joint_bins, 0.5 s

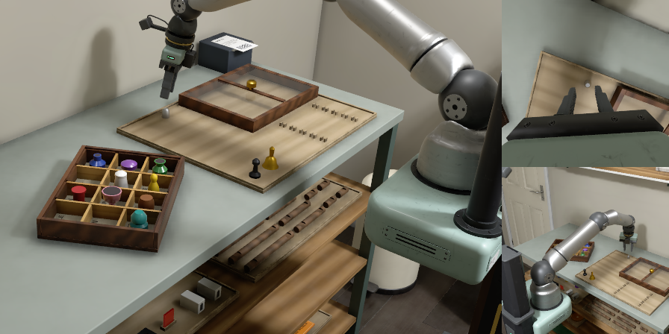R joints 10 61 20 58 -16 54 -18, 758 13 83, 16 8 -98, 42 -91 -1, 36. Torso joints 527. Camera -344 1392 834, 46 -75 -47, -83 -56 8

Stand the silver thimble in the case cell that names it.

128 132 127 126 128 126 126 83 128
